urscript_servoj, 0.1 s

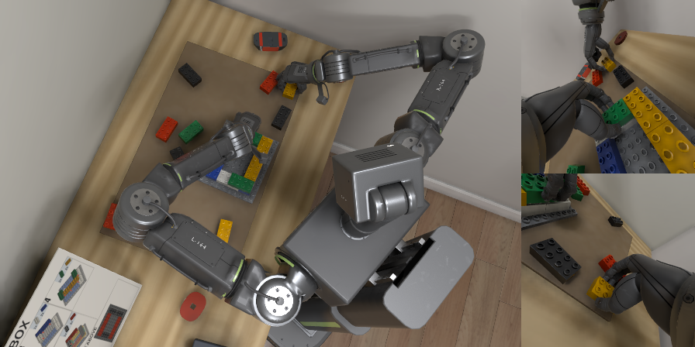R joints 102 87 -127 131 50 -39 39, 405 -287 28, 0 1 -100, 93 37 0, 27, tips 13 18 104, 20 58 105, 5 58 105, -8 34 52, -17 34 47. L joints 100 16 -115 115 60 -35 46, 389 -96 57, 0 0 -100, -34 94 0, 27, tips 13 -19 104, 21 -58 106, 5 -58 105, -9 -36 47, -18 -35 43. Torso joints 656. Base. Camera 137 322 1346, 12 -27 -96, -73 -67 10
servoj([1.7886, 1.5182, -2.2188, 2.2947, 0.8772, -0.6870, 0.6814]) # right
rq_move(170) # right
set_thumb([0.013, 0.018, 0.104]) # right
set_index([0.020, 0.058, 0.105]) # right
set_middle([0.005, 0.058, 0.105]) # right
set_ring([-0.008, 0.034, 0.052]) # right
set_little([-0.017, 0.034, 0.047]) # right
servoj([1.7430, 0.2746, -2.0157, 2.0064, 1.0534, -0.6055, 0.8098]) # left
rq_move(171) # left
set_thumb([0.013, -0.019, 0.104]) # left
set_index([0.021, -0.058, 0.106]) # left
set_middle([0.005, -0.058, 0.105]) # left
set_ring([-0.009, -0.036, 0.047]) # left
set_little([-0.018, -0.035, 0.043]) # left
set_torso([0.656])
set_base([0.000, 0.000, 0.0000])

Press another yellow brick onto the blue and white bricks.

servoj([1.7889, 1.5173, -2.2185, 2.2940, 0.8784, -0.6874, 0.6810]) # right
rq_move(217) # right
set_thumb([0.013, 0.032, 0.101]) # right
set_index([0.019, 0.049, 0.103]) # right
set_middle([0.005, 0.050, 0.103]) # right
set_ring([-0.008, 0.034, 0.051]) # right
set_little([-0.017, 0.034, 0.045]) # right
servoj([1.7270, 0.2728, -2.0210, 2.0012, 1.0345, -0.6058, 0.8153]) # left
rq_move(222) # left
set_thumb([0.018, -0.058, 0.085]) # left
set_index([0.018, -0.037, 0.098]) # left
set_middle([0.004, -0.038, 0.095]) # left
set_ring([-0.009, -0.036, 0.048]) # left
set_base([0.000, 0.000, -0.0002])
